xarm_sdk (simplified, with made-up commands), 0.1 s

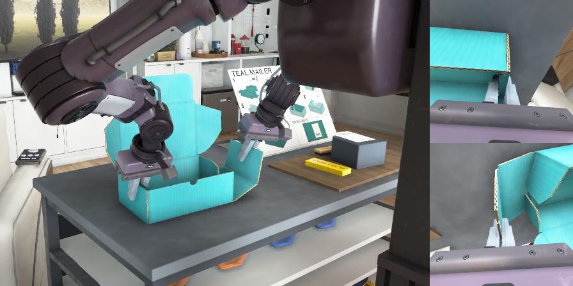R 491 -171 87, 46 14 -87, 10 97 20, 2. L 508 145 52, 45 -5 -89, 10 99 0, 9. Base. Camera -388 679 462, 73 -62 -27, -64 -77 2
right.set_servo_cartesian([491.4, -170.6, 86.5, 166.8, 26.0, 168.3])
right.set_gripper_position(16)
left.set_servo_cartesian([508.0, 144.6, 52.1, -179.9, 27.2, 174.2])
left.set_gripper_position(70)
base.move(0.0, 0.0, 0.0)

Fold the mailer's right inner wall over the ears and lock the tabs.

right.set_servo_cartesian([493.8, -146.9, 114.7, 166.6, 26.3, 168.2])
right.set_gripper_position(0)
left.set_servo_cartesian([508.0, 145.0, 51.4, -180.2, 27.0, 173.9])
left.set_gripper_position(49)
